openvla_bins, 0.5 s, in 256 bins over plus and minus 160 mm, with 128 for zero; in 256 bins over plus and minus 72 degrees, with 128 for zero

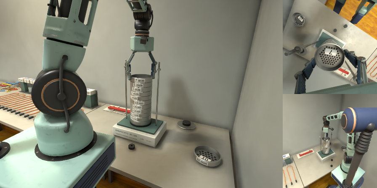R 0 -84 750, -2 95 31, -94 8 -32, 108. Base. Camera 465, 2 -95 -31

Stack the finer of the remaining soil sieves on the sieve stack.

128 129 128 128 128 128 233 128 128 128
